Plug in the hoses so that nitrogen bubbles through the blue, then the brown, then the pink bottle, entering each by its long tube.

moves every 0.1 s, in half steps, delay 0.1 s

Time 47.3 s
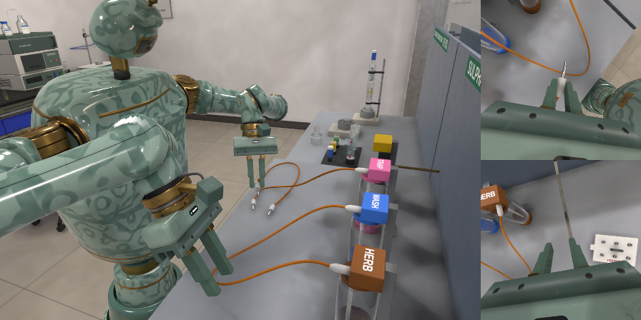C525 R487590340542589482460501408032e401552316 L505607434503593463401499490015e525580519

L512498427499462497500
L510500426499464497500e510486417
L510500426498464499500e506472420
L509502428498462499500e503462423
L511502429498462499500e498458425
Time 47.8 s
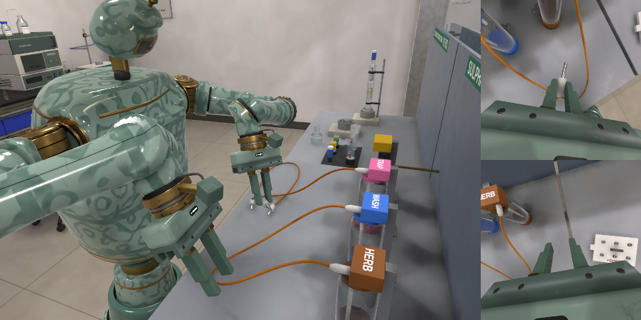C525 R487590340542589482460501408032e401552316 L509608413517593466411500455015e527574496

L514502428500464500500e493456425
L518502429500464500500e488456427
L525504432498464499500e484460432
L533506434498462499500e479462437
L540508439498462499500e476472440
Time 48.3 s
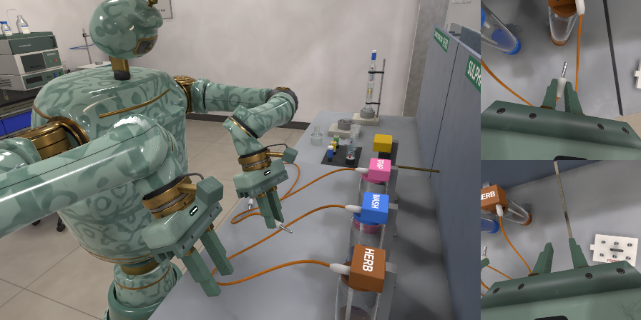C525 R487590340542589482460501408032e401552316 L515609394528593475432500427015e523562475

L547508446498464499500e475486446
L553510458498468499500e478488456
L556510467500470500500e479490463
L547508477500476500500e482498471
L537508485498486499500
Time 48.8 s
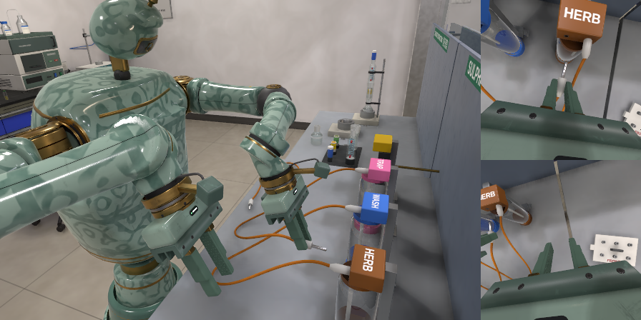C525 R487590340542589482460501408032e401552316 L528612382535592484457501410015e517559463

L522504494498494499500
hold
hold
R498500499
hold
